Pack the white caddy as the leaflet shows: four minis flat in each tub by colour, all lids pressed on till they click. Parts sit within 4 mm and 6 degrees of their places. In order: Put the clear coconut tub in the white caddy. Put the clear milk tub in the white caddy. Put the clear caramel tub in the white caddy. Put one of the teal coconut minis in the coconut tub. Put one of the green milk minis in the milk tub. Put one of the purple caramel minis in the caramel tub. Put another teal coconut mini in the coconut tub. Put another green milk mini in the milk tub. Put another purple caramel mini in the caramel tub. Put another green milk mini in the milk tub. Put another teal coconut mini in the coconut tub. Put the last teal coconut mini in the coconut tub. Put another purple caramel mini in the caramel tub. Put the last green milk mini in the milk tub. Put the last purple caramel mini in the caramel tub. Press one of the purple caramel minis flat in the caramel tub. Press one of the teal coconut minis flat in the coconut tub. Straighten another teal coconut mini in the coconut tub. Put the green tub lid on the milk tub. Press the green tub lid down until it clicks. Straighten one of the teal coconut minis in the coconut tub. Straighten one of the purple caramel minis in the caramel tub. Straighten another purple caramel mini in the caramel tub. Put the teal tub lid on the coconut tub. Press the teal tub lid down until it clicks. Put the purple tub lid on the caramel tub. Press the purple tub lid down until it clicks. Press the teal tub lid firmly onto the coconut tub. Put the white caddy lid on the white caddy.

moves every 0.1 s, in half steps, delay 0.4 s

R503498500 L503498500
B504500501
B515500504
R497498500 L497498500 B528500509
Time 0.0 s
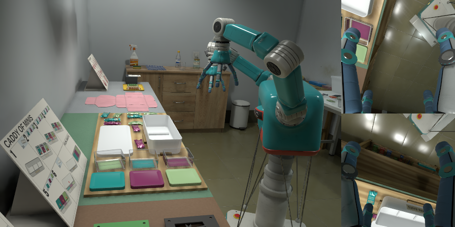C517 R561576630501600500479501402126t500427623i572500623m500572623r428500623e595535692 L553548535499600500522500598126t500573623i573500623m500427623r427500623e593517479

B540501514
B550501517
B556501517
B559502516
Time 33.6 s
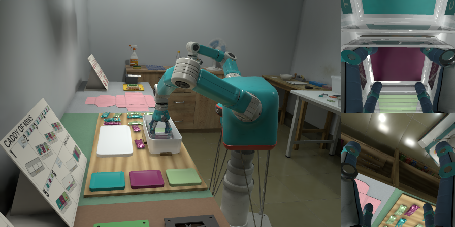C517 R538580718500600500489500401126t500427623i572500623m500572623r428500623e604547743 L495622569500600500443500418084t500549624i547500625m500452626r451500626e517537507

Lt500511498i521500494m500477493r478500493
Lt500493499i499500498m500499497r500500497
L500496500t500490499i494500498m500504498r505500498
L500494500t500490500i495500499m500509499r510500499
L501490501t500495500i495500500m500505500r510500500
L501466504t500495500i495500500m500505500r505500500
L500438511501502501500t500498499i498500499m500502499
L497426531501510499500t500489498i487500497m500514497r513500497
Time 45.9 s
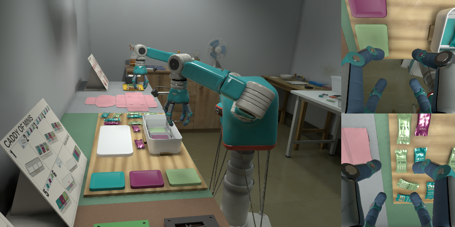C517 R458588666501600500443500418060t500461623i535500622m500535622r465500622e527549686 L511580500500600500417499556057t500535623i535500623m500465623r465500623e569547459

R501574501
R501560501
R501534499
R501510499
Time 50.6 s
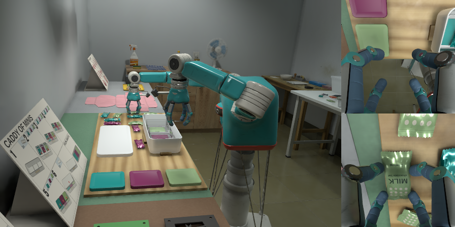C517 R450626666500600500443500418053t500465623i530500622m500531623r468500623e522572677 L511580500500600500418500557057t500535623i535500623m500465623r465500623e568547459

Ri489501497m500488496r511501497
Ri489501497r511501497
Ri489501497r511501497
R501496501i489501497r511501497
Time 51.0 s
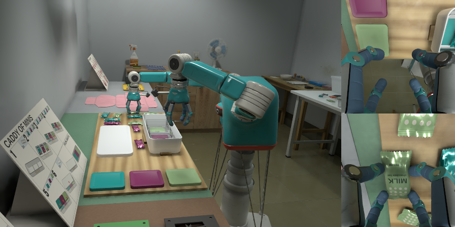C517 R450626666500600500443500418051t500466623i529500622m500531623r469500623e522572677 L511580500500600500418500557057t500535623i535500623m500465623r465500623e568547459

R501472499i490501497r511501497
R503444494
R510426484i490501497r511501497
R517422475i490501497r511501497e507450516
R525426460496500499500i490501497r511501497e507452518
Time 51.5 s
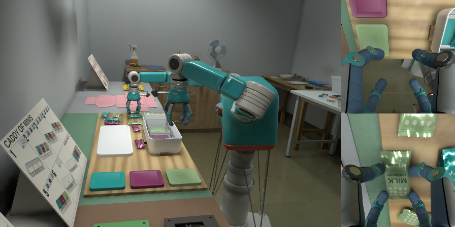C517 R450626666500600500443500418050t500467623i528500623m500531623r469500623e522572677 L511580500500600500418500557057t500535623i535500623m500465623r465500623e568547459

R535434442492500497500i489501497r511502497
R548452418486500497500i489502497r511502497
R557468401480500497500i489502497r511502497
R561484394477500497500i490502496r511502497
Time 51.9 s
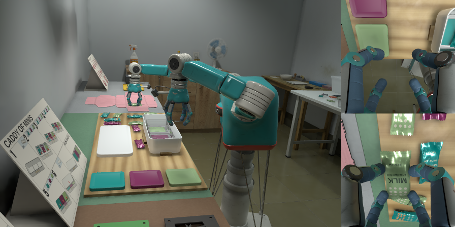C517 R452611662500600500443500418050t500467623i528500623m500531623r469500623e523564678 L511580500500600500418500557057t500535623i535500623m500465623r465500623e568547459

R562494393476500496500i489502496r511502497
R564498391476500496500i489502496r511502497e497506506
R562498390477500494500i489502496r511502497
R562498390477500494500i489502496r511502497
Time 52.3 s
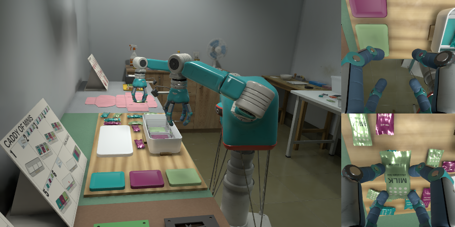C517 R462602642501599488443491419050t500467623i528500623m500531623r469500623e524558684 L511580500500600500418500557057t500535623i535500623m500465623r465500623e568547459

R562502393479500496500i489502496r511502497
R561512397482500496500i489502496r511502497
R555524402483500497500i489502496r511502497e492522469
R540536432i489502496r511502497e494524477
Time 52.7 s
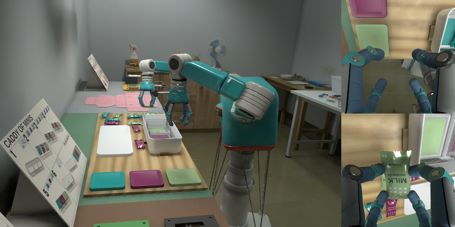C517 R476602618505596472442479421050t500467623i528500623m500530623r469500623e524560685 L511580500500600500418500557057t500535623i535500623m500465623r465500623e568548459

R523540463494500500500i489502496m500488496r511502497e496524487
R508526486i489502496r511502497
R501506496i489502496r511502497
Rt500504499i489502496r511502497
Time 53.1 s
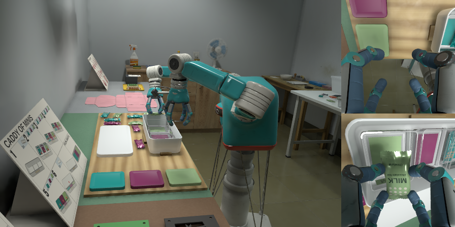C517 R488606596507591460441471425050t500467623i528500623m500530623r469500623e523564680 L511580500500600500418500557057t500535623i535500623m500465623r465500623e568547459

Ri489502496r511503497
R503498500i489503496r511503497
R503502497500504497500i489503496r511503497
R504508493501506496500i489503496r511503497
R503526494i489503496r511503497
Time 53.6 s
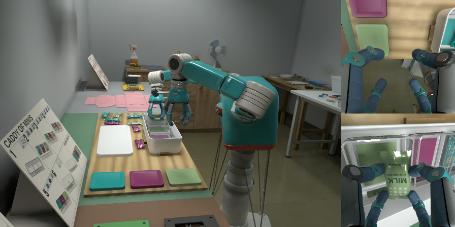C517 R490611593507591458441470425050t500467623i528500623m500530623r469500623e522567678 L511580500500600500418500557057t500535623i535500623m500465623r465500623e568547459

R501542499i489503496r511503497
R501540501i489503496r511503497
R503530500i489503496r511503497
R503516500i489503496r511503497
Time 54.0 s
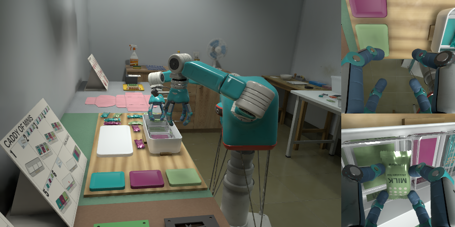C517 R490613591508591458439471426050t500467623i528500623m500530623r469500623e522568677 L511580500500600500418500557057t500535623i535500623m500465623r465500623e568547459

Ri489503496r511503497
Ri489503496r511503497
Ri489503496r511503497
Rt500503499i492502497m500491498r508502498
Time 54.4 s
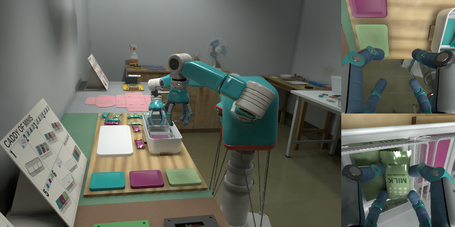C517 R490621592508591459439472426050t500467623i528500623m500530623r469500623e522573677 L511580500500600500418500557057t500535623i535500623m500465623r465500623e568547459

Rt500501499i497501499m500497499r503501499
Rt500499500i501500500m500501500r499500500
Rt500498500i502500500m500502500r498500500
Rt500497500i503500500m500502500r497500500
Rm500502500r498500500
R501494499t500499500
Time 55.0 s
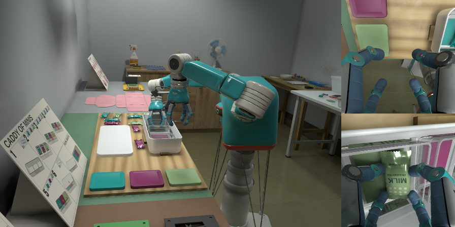C517 R490621592508591458439471426051t500466622i529500623m500531623r469500623e522573677 L511580500500600500418500557057t500535623i535500623m500465623r465500623e568547459

R501474499i504500500m500502500r498500500
R501450499t500501500i504500500m500502500
R501436501t500501501e501462499
R501436501
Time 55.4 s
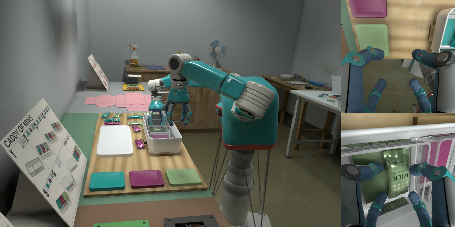C517 R490621592508591458439471426056t500463622i531500623m500533623r466500623e522573677 L511580500500600500418500557057t500535623i535500623m500465623r465500623e568547459

R503458500m500501500
hold
R500498500
R500498500
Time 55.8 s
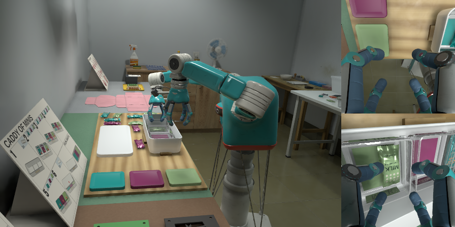C517 R490611592507591458439471426057t500464623i535500623m500535623r465500623e522568677 L511580500500600500418500557057t500535623i535500623m500465623r465500623e568547459

R500494503t500496500i504500500m500504500r496500500
R500480520503500500500t500488500i512500500m500512500r488500500
R496468544507500501500i512500500
R492470576511500503500
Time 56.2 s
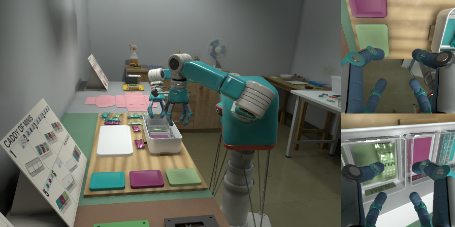C517 R490608592507591459439471426057t500465623i535500623m500536623r465500623e522565677 L511580500500600500418500557057t500535623i535500623m500465623r465500623e568547459

R486478605516500504500
R484488620518498504500e518480569
R486494622520498503500e523478565
R484496620523498503500
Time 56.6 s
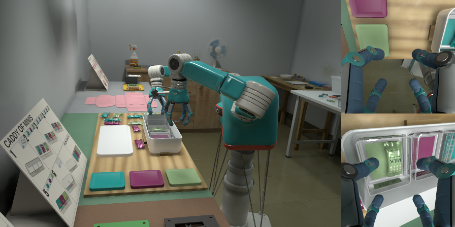C517 R489603598507592462439474426077t500454623i545500623m500545623r455500623e523563680 L511580500500600500418500557057t500535623i535500623m500465623r465500623e568547459

R484496620524498504500
R486500622524500504500
R484504620524500504500
R486516616521498504500e525492545
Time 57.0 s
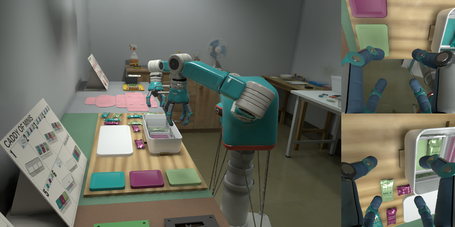C517 R486601625504597475440483422081t500453623i547500623m500547623r453500623e527559694 L511580500500600500418500557057t500535623i535500623m500465623r465500623e568547459

R487532606518498504500
R490548581511500503500
R493562552506500500500
R497560528
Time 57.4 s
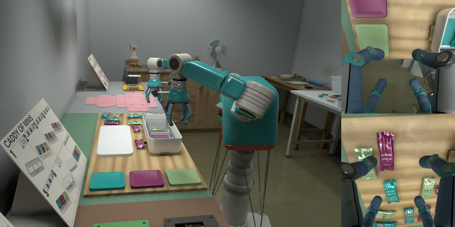C517 R482603652502600492441495419081t500453623i547500623m500547623r453500623e533557706 L511580500500600500418500557057t500535623i535500623m500465623r465500623e568547459

R500550511501500501500
R501528504
hold
R501498499
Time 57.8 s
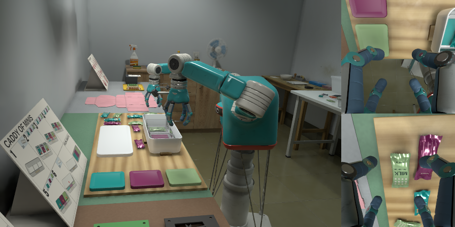C517 R480615668501600499442500419081t500453623i547500623m500547623r453500623e537560713 L511580500500600500418500557057t500535623i535500623m500465623r465500623e568547459

hold
R501492499 L499496504500504500500t500497500i496500500m500504500r504500500
R501468499 L484490524500522500500t500489500i490500500m500510500r510500500
R501440499 L467482547500542500500t500497500i494500499m500505499r505500499
R501424501 L445484572500554500500t500499500i497500500m500502500r502500500
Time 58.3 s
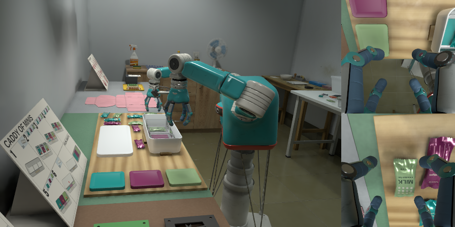C517 R480620669500600500442500419081t500453623i547500623m500547623r453500623e537564715 L511580500500600500418500557057t500535623i535500623m500465623r465500623e568547459

R501416501e503460492 L431490592500562500500t500498500i498500500m500502500r502500500
R503414503e506456492 L428496598500568500500t500495499i495500499m500505499r505500499e400482558
R508412506e508458494 L432496593501572501500t500498500i497500500m500502500r502500500
R518412513 L435496591501578501500t500499500i498500500m500502500r502500500
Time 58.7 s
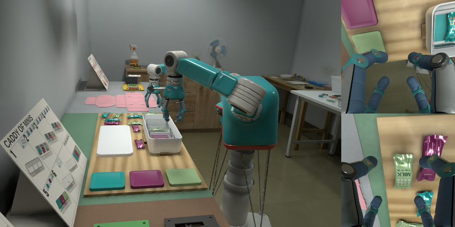C517 R480612669500600500442500419081t500453623i547500623m500547623r453500623e537561714 L506578507500600500432500573044t500529623i528500623m500471623r471500623e562545461

R527420521 L436502586500582500500t500496499i494500498m500506499r506500499
R542430534 L436510586500582500500t500499500i499500500m500501500r501500500
R561436549 L436520586501580501500t500496499i494500498m500505498r505500498
R582456565 L448538575501562501500t500501501i501500501m500499501r500500501
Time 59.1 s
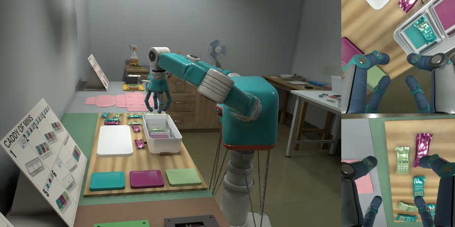C517 R481593670500600500442500419081t500453623i547500623m500547623r453500623e539552713 L490577528500600500479500598039t500527623i525500623m500474622r474500622e540541474

R593476576 L459556558501540501500t500497499i496500499m500505499r505500499
R599490582e600494572 L472570540501520501500t500501501i501500501m500499501r499500501
R600496583 L483574525i503500501m500498501r498500501
R602496582 L493568513
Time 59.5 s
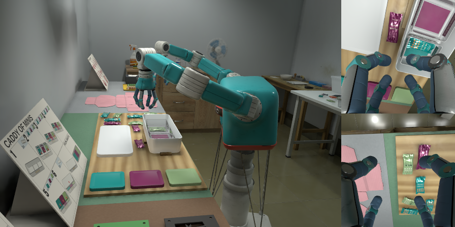C517 R492579679499600500442500419081t500453623i547500623m500547623r453500623e546546719 L476581548500600500538500593033t500524622i522500622m500477622r477500622e523543491

R602498582 L497556506e493518501
R596500579 L500532500
R592504575 L503508500r499500500
R574510559
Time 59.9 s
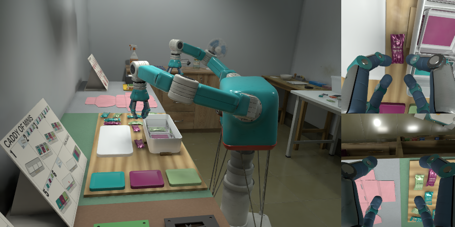C517 R513577697499600500442500419081t500453623i547500623m500547623r453500623e568545735 L471597556500600500550500587034t500525623i523500623m500477622r477500623e515550499

R550514541
R524508521501500499500
R510502507
hold
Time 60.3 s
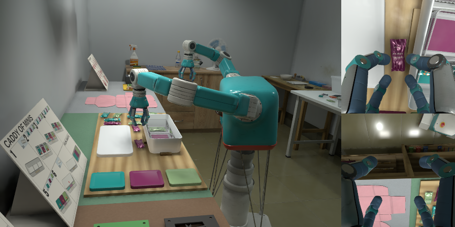C517 R534578713500600500441499419081t500453623i547500623m500547623r453500623e595546742 L470603556500600500549500587036t500525623i524500623m500476623r476500623e515553498

hold
L496504518501506487500t500496500i496500500m500504500r504500500
L492510540506510472500t500491500i492500500m500508500r508500500
L489518548507512465500t500496498i495500498m500506498r506500498
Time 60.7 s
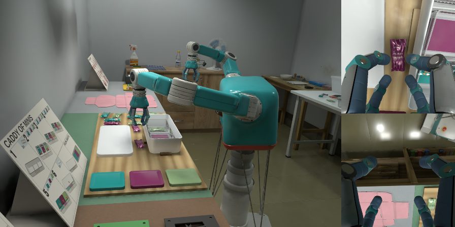C517 R539580717500600500442500419081t500453623i547500623m500547623r453500623e604547743 L470603556500600500549500587036t500525623i524500623m500475623r475500623e515553498

L492526542507512470500t500498500i498500500m500502500r502500500
R501496499 L496544527506506483500t500496500i496500500m500504500r504500500
L500560508t500497501i498500501m500503501
L503564500500500500500t500496500i496500500
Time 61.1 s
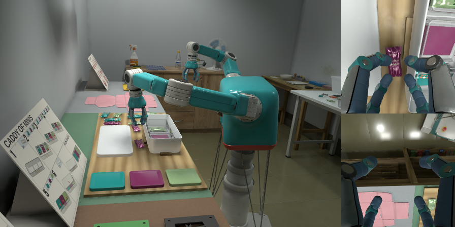C517 R539580717500600500441500419081t500453623i547500623m500547623r453500623e604547743 L469605562514599502553490584027t500520623i520500623m500480623r479500623e511555505

L501558499t500498499i497500499m500503499r503500499
L501544499t500494497i492500496m500508496r508500496
L503528494t500499499i498500499m500502499r502500499
L506514489t500497499i495500498m500506498r505500498
